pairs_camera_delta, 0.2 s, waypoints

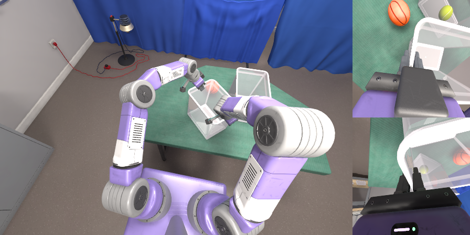R 270 6 782, 36 21 91, -51 -77 38, 14. L 145 -177 885, 43 26 87, 51 72 -47, 14. Camera 893, 0 -50 -87

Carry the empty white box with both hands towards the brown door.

R: position x=-1 y=+0 z=+1 grip=+37 | L: position x=+0 y=+1 z=-1 grip=+36
